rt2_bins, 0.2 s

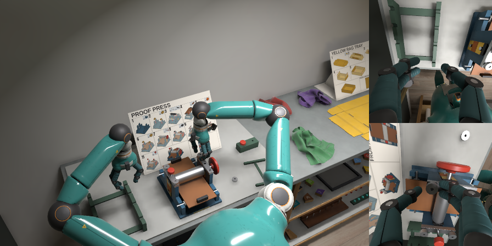R 476 -182 163, 1 -1 -100, -100 -7 -1, 33, tips 0 -26 146, 12 25 147, -12 25 146. L 448 167 221, -1 1 -100, -12 -99 -1, 42, tips 0 30 145, 12 -29 147, -12 -29 147. Base. Camera -372 443 1177, 65 -42 -63, -54 -84 0

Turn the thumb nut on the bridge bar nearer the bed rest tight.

0 128 129 128 127 129 213 188 128 128 128 128 128 128 128 128 128 128 128 128 128 128 128 170 128 128 128 128 128 128 128 128 128 128 128 128
